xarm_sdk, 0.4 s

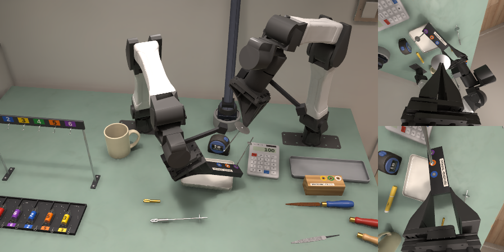R 349 -49 123, -14 36 -92, 89 45 4, 39. L 315 53 264, 12 -45 -89, 83 -45 33, 2. Camera 1100 -7 891, -76 -9 -64, -12 99 0
right.set_servo_cartesian([349.1, -49.0, 123.1, 177.4, -22.2, 117.6])
right.set_gripper_position(446)
left.set_servo_cartesian([315.1, 53.0, 264.0, 159.4, 18.6, 54.8])
left.set_gripper_position(22)

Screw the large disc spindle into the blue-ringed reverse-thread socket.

right.set_gripper_position(333)
left.set_servo_cartesian([290.5, 49.9, 271.8, 155.4, -0.5, 29.5])
left.set_gripper_position(0)
